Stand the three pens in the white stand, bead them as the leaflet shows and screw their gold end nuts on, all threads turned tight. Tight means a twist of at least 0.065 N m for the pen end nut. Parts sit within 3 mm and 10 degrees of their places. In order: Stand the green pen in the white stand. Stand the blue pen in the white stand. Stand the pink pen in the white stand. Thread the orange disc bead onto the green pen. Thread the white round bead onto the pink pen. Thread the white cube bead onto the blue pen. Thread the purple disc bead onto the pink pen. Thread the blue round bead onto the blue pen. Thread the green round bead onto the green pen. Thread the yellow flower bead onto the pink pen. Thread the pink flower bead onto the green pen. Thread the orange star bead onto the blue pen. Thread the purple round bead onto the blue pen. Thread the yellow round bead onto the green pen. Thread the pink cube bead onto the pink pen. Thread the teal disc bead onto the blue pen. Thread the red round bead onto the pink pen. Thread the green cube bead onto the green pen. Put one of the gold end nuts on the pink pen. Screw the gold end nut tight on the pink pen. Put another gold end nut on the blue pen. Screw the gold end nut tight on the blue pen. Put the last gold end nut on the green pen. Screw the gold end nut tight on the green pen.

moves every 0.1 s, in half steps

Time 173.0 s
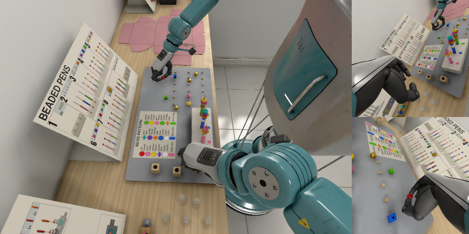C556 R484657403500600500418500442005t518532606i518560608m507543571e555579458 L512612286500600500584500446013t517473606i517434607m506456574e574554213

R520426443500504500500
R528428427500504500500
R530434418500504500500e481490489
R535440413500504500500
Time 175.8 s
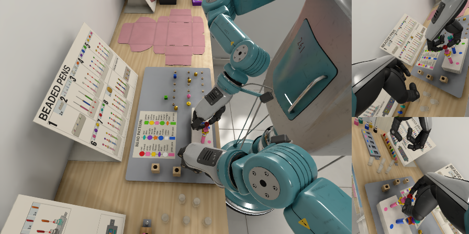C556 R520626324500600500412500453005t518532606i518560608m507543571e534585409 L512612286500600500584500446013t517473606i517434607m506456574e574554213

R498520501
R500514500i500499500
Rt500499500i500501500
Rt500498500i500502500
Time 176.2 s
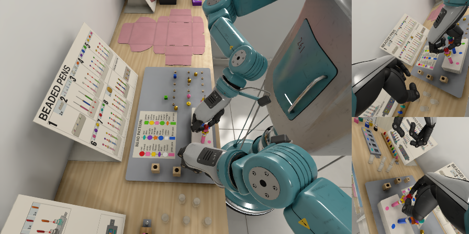C556 R520629324500600500412499453005t518532606i518560608m507543571e535586410 L512612286500600500584500446013t517473606i517434607m506456574e574554213

Rt500497501i500502500
Rt500497500i500503500
Rt499496500i499506499m500500501
Rt499498500m500500502
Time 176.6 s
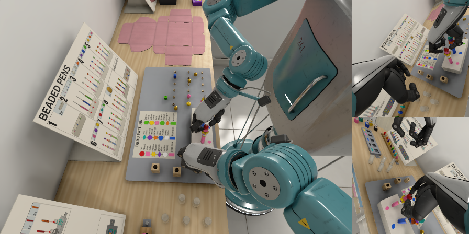C556 R520629324500600500412499453011t518528606i518564608m507543571e535586410 L512612286500600500584500446013t517473606i517434607m506456574e574554213

Rm500500503
Ri500501500
hold
hold
R500488500
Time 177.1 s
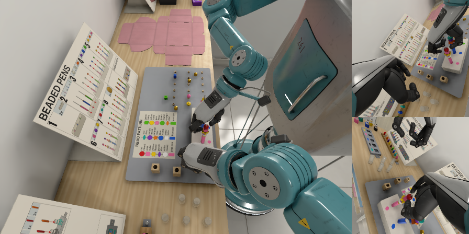C556 R520629324500600500412499453013t517527607i517567607m507543574e535586410 L512612286500600500584500446013t517473606i517434607m506456574e574554213

R498472501
R494452505500494500500e486470507
R485440514500486500500e482458522
R468444534500478500500
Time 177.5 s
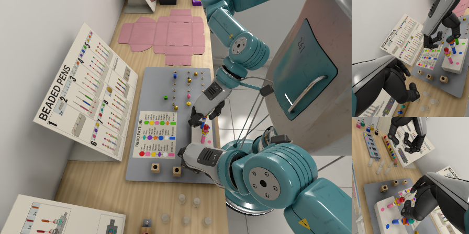C556 R519622325499600500413499450013t517527607i517567607m507543574e532581412 L512612286500600500584500446013t517473606i517434607m506456574e574554213

R451460554500470500500
R437484570500466500500
R432506579500464500500
R433526581499462498500
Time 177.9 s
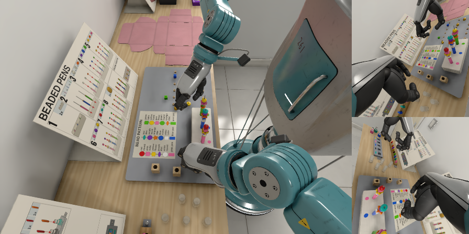C556 R509615337499600500426499432013t517527607i517567607m507543574e534575429 L512612286500600500584500446013t517473606i517434607m506456574e574554213

R438538581499462498500
R445550582500462500500
R453560580501462502500
R460568576501462502500
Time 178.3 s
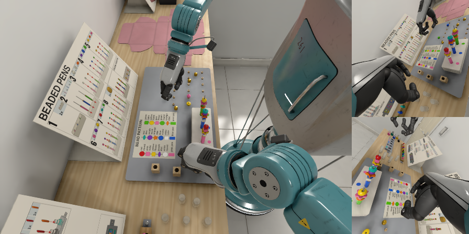C556 R495626356500600500451500413013t517527607i517567607m507543574e539574442 L512612286500600500584500446013t517473606i517434607m506456574e574554213

R464574572500462500500
R472580570500462500500
R478582567500462500500
R485578559501464502500
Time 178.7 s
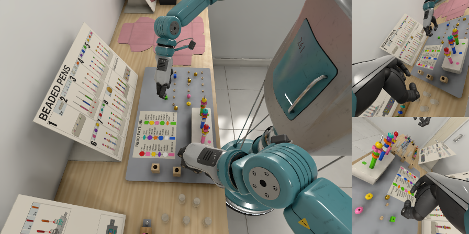C556 R488642371501600499476499403013t517527607i517567607m507543574e542580443 L512612286500600500584500446013t517473606i517434607m506456574e574554213

R491572549501468502500
R497554535501476502500
R499534521501486502500
R498514510
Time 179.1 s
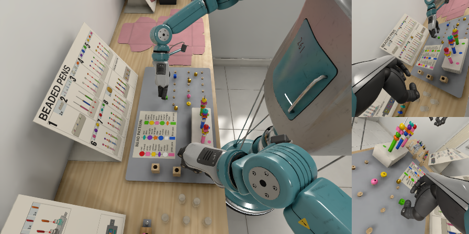C556 R487654379500600499493499400013t517527607i517567607m507543574e543585439 L512612286500600500584500446013t517473606i517434607m506456574e574554213

R499504503502498499500
R500500500
hold
hold
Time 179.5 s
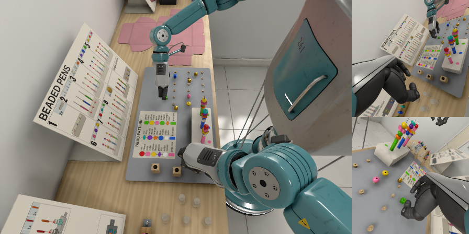C556 R487654380500600500494500400013t517527607i517567607m507543574e543585439 L512612286500600500584500446013t517473606i517434607m506456574e574554213

R501510502498500501500
R501520502
R500532500496498502500
R498536501
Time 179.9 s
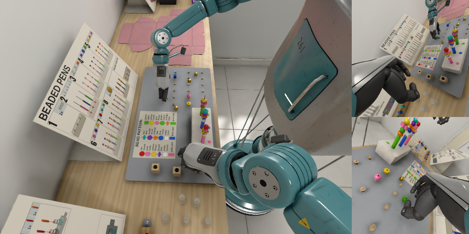C556 R487658380500600498495498400013t517527607i517567607m507543574e544588438 L512612286500600500584500446013t517473606i517434607m506456574e574554213

R500532500
R500522500
hold
hold
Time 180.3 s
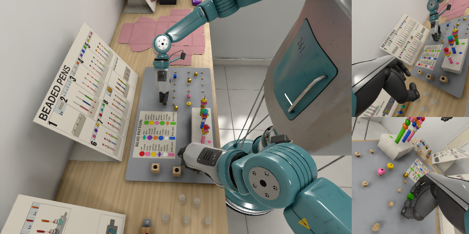C556 R487663380499600498495498400013t517527607i517567607m507543574e544590435 L512612286500600500584500446013t517473606i517434607m506456574e574554213

hold
Rt500503499i500497500
Rt500505499i500495500
Rt501505500
Ri501495500
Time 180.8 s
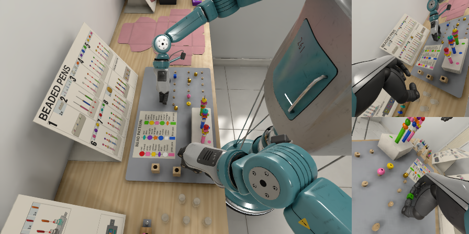C556 R487663380499600498495498400009t517530606i518564608m507543574e544590435 L512612286500600500584500446013t517473606i517434607m506456574e574554213

Ri500495500
Rt500501500i501495500
Rt500502500i501495500
Ri500499500
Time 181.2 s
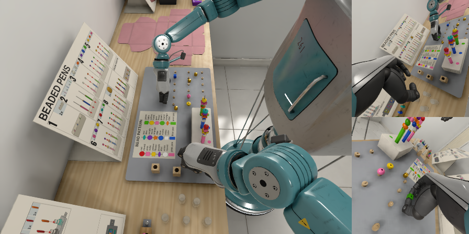C556 R487663380499600498495498400003t518533607i519558608m507543574e544590435 L512612286500600500584500446013t517473606i517434607m506456574e574554213

Rt500500499i500499499
Rm500500498
Rt500501499i500498499
Rm500500498
Rm500500498
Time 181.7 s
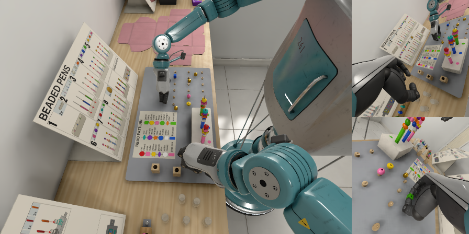C556 R487663380499600498495498400003t518533606i518558608m507543572e544590435 L512612286500600500584500446013t517473606i517434607m506456574e574554213

hold
hold
R500490500502500499500
R500480500504502500500e494482514
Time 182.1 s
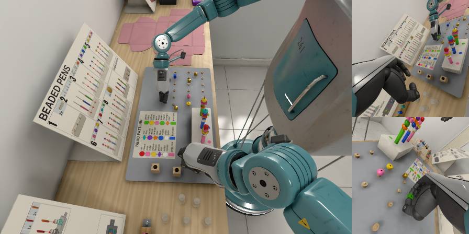C556 R487663380500600498495498400003t518533606i518558608m507543570e544590435 L512612286500600500584500446013t517473606i517434607m506456574e574554213

R502468499504510500500e497476526
R502460499502520499500e505476536
R505450497500528500500
R510446493500534500500
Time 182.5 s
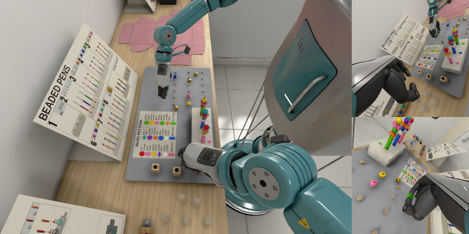C556 R488653379499600501479500402003t518533606i518558608m507543570e545584443 L512612286500600500584500446013t517473606i517434607m506456574e574554213

R514444488497538499500
R518444487497538499500
R520446486499538498500
R522448482499538498500
